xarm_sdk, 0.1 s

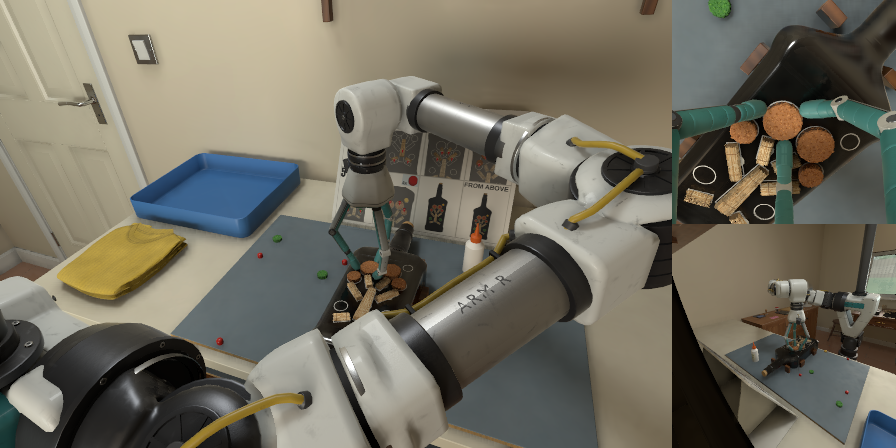R 528 -108 93, 0 0 -100, 32 -95 0, 35, tips 0 -24 199, 19 11 199, -21 12 199. Camera 5 -362 576, 71 44 -55, 48 -87 -7
arm.set_servo_cartesian([527.9, -108.0, 93.0, 180.0, -0.2, 18.6])
arm.set_gripper_position(169)
arm.move_thumb(0.0, -24.3, 199.3)
arm.move_index(19.5, 11.5, 199.1)
arm.move_middle(-21.0, 12.4, 199.0)

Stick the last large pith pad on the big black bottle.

arm.set_servo_cartesian([528.0, -108.1, 92.7, 180.0, -0.2, 18.5])
arm.set_gripper_position(202)
arm.move_thumb(0.0, -27.5, 199.3)
arm.move_index(21.7, 12.6, 199.1)
arm.move_middle(-24.2, 13.6, 199.0)
